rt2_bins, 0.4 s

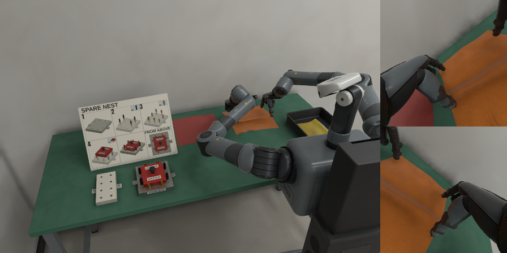R 716 -50 866, 1 0 -100, 100 9 1, 61, tips 17 -7 124, 28 96 127, 6 44 75, -13 40 67. L 706 149 867, 0 0 -100, -100 -10 0, 57, tips 17 4 124, 28 -97 125, 6 -44 75, -13 -40 66. Base. Camera -635 560 1778, 81 -10 -58, -16 -99 -6

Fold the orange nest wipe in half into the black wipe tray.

0 128 128 119 128 128 128 93 128 128 128 128 128 128 128 128 128 128 128 128 127 128 118 128 128 128 102 128 128 128 128 128 128 128 128 128 128 128 128 128 128 128
